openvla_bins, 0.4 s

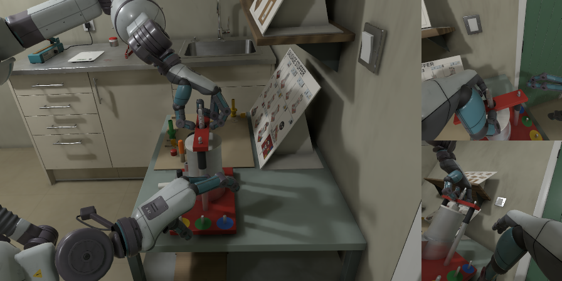R -9 142 641, 59 30 75, 60 -78 -16, 119, tips 21 -14 152, 30 130 154, 6 130 154. L -20 -26 766, 6 99 14, -100 6 3, 19, tips 24 -31 133, 25 -85 136, 9 -56 79. Base. Camera 1419, -6 -86 -51

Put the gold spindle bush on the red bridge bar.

128 128 128 128 128 128 255 128 128 128 128 128 128 128 128 128 128 127 128 128 128 128 77 126 135 133 126 120 132 128 128 136 128 128 128
